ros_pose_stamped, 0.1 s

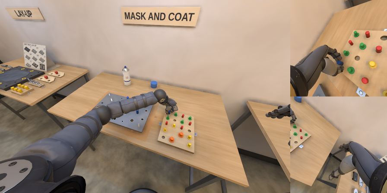R 460 -370 278, 0 0 -100, 100 0 0, 96, tips 15 -12 123, 21 106 124, 4 106 125, -13 107 122, -28 104 102. L 625 4 41, 0 0 -100, -81 58 0, 23, tips 15 -28 124, 24 -66 125, 6 -66 126, -10 -40 66, -21 -39 60. Base. Head 18 41. Camera 130 26 594, 71 23 -66, 31 -95 0
right_pose: {position: {x: 0.4603, y: -0.3704, z: 0.2777}, orientation: {x: -0.707, y: -0.707, z: 0.000, w: 0.000}}
right_gripper: {position: 0.0960}
right_thumb: {thumb_x: 0.0150, thumb_y: -0.0120, thumb_z: 0.1231}
right_index: {index_x: 0.0211, index_y: 0.1056, index_z: 0.1242}
right_middle: {middle_x: 0.0040, middle_y: 0.1063, middle_z: 0.1253}
right_ring: {ring_x: -0.0125, ring_y: 0.1067, ring_z: 0.1216}
right_little: {little_x: -0.0281, little_y: 0.1044, little_z: 0.1022}
left_pose: {position: {x: 0.6249, y: 0.0037, z: 0.0406}, orientation: {x: 0.458, y: -0.889, z: 0.000, w: 0.001}}
left_gripper: {position: 0.0231}
left_thumb: {thumb_x: 0.0152, thumb_y: -0.0277, thumb_z: 0.1243}
left_index: {index_x: 0.0239, index_y: -0.0659, index_z: 0.1253}
left_middle: {middle_x: 0.0061, middle_y: -0.0658, middle_z: 0.1258}
left_ring: {ring_x: -0.0096, ring_y: -0.0402, ring_z: 0.0660}
left_little: {little_x: -0.0210, little_y: -0.0388, little_z: 0.0597}
base: {forward: 0.0000, left: 0.0000, turn_left: 0.000}
head: {pan: 0.311, tilt: 0.721}

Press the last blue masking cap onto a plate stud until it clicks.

right_pose: {position: {x: 0.4603, y: -0.3704, z: 0.2775}, orientation: {x: -0.707, y: -0.707, z: 0.000, w: 0.000}}
left_pose: {position: {x: 0.6250, y: 0.0035, z: 0.0404}, orientation: {x: 0.458, y: -0.889, z: 0.001, w: 0.001}}
left_gripper: {position: 0.0219}
left_thumb: {thumb_x: 0.0152, thumb_y: -0.0297, thumb_z: 0.1243}
left_index: {index_x: 0.0239, index_y: -0.0639, index_z: 0.1252}
left_middle: {middle_x: 0.0061, middle_y: -0.0633, middle_z: 0.1253}
left_ring: {ring_x: -0.0097, ring_y: -0.0402, ring_z: 0.0652}
left_little: {little_x: -0.0207, little_y: -0.0387, little_z: 0.0597}
